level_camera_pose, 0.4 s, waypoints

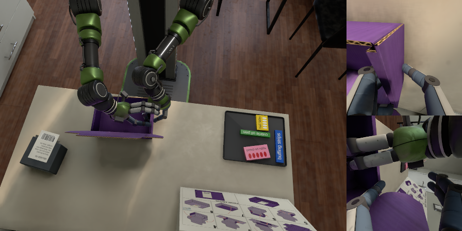R -65 899 370, 94 34 -8, 35 -93 15, 90, tips 0 -50 147, 12 58 146, -12 58 147. L -57 1006 407, -20 94 -29, 98 17 -12, 4, tips 0 2 144, 12 -19 146, -12 -19 146. Base. Camera 1034, 2 92 39, 100 -2 0
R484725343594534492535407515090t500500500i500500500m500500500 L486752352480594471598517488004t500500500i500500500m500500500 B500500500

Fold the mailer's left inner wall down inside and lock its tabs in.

R484726343594534492535407514108t500488497i500494500m500495500 L486751352480594471598517488000t500492496i500507497m500512495
